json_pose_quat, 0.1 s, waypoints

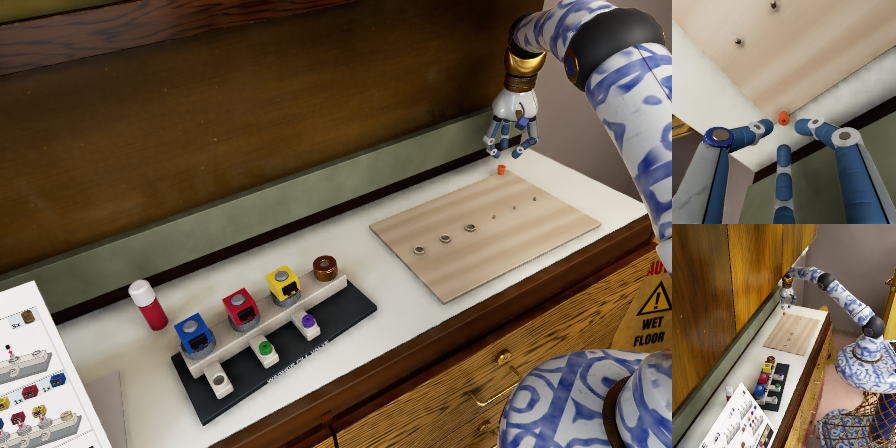R 445 -515 79, 4 -6 -100, 100 -4 4, 29, tips 0 -23 147, 20 11 146, -19 11 146. Base. Camera 198 358 562, 53 -58 -62, -78 -61 -9
{"arm": {"position": [0.445, -0.515, 0.079], "rotation": [0.033, 0.720, 0.693, -0.006], "gripper": 0.029, "thumb": [0.000, -0.023, 0.147], "index": [0.020, 0.011, 0.146], "middle": [-0.019, 0.011, 0.146]}, "base": [0.000, 0.000, 0.000]}

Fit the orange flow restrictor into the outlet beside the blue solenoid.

{"arm": {"position": [0.444, -0.521, 0.062], "rotation": [0.038, 0.720, 0.692, -0.007], "gripper": 0.028, "thumb": [0.000, -0.022, 0.146], "index": [0.019, 0.012, 0.146]}}
